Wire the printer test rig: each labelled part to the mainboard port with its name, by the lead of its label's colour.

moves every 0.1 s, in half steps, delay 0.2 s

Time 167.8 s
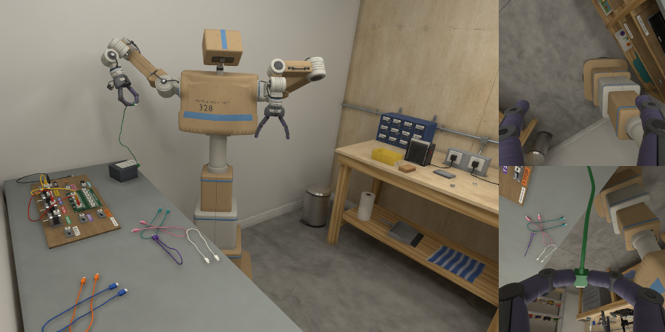C522 R366587630545588483536500593011t500486630i500513630e337528702 L532608613500600500400500496126t500575646i500426647e577533641

R491538436513536491500
R487554420515548487500t500508496i500488493
R483564411516556485500t500509494i500485491
R481570411516558483500t500511493i500483489
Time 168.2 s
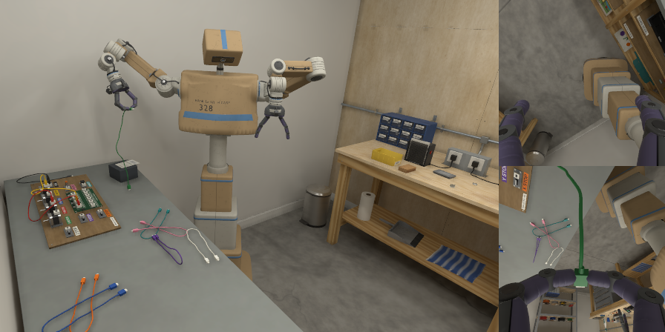C522 R365594620546587481553490584011t500486630i500513630e332532691 L532608613500600500400500496126t500575646i500426647e577533641

R479574417517558482500t500512492i500481487
R476580422516560477500t500514491i500478485
R471584425515564475500t500515490i500476483
R465586434515564475500
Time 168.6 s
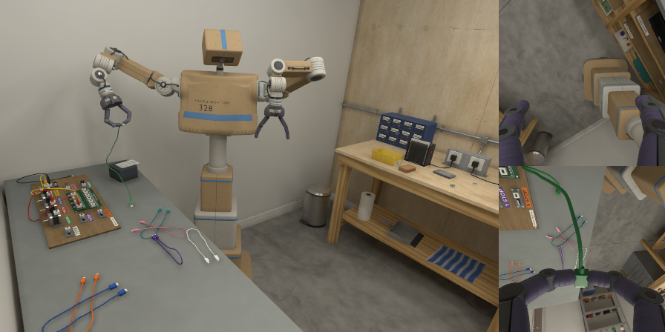C522 R360609601548584473579472555010t500486629i500513630e325544676 L532608613500600500400500496126t500575646i500426647e577533641

R461590441514564470500
R458590453512564468500
R456590460508564467500
R458584469507562465500
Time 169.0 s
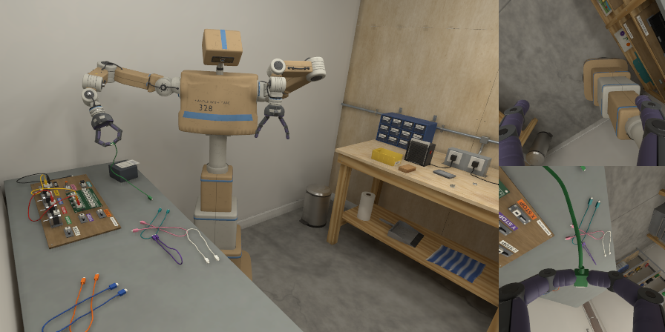C522 R353628587550577461586451513010t500486629i500513630e321563670 L532608613500600500400500496126t500575646i500426647e577533641

R465570477505558464500
R472554481505558462500
R480536481506558460500
R482524481507558456500
